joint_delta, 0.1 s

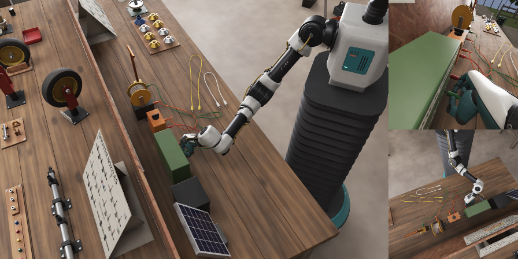R joints 17 26 63 -14 -83 133, 418 -575 36, 35 -20 -92, -65 -75 -8, 1, tips 18 34 106, 18 57 108, 7 45 63, -10 43 57, -22 41 51. Torso joints 453. Base. Camera 1186 -94 1313, -55 -30 -78, -42 91 -5

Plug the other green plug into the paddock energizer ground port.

R501500498500501500499t502513493i503488493m500500500r500500500l500500501 B500500500
